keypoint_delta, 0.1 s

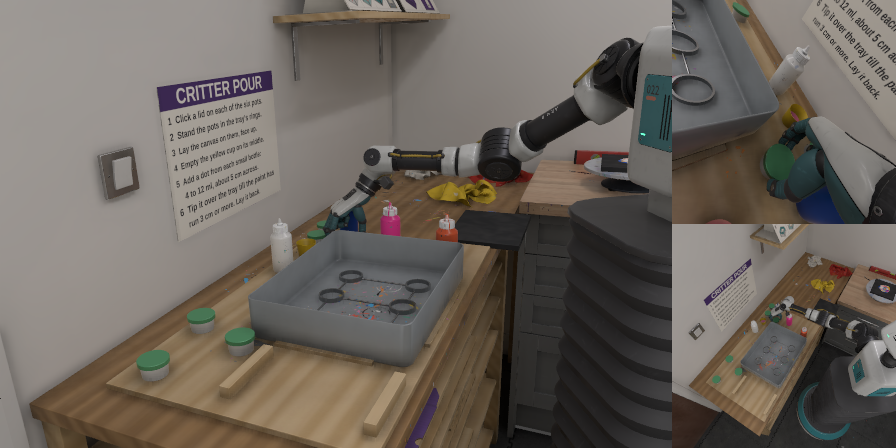R 7 521 1428, 0 100 0, -98 0 -20, 53, tips 15 12 125, 23 80 125, 6 80 126, -10 40 66, -22 39 59. Base. Camera 568, -1 32 95, 100 4 0

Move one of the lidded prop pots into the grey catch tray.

R500492501485501496517501503t501511499i500497500m500497499r500500497l501500498 B500500500
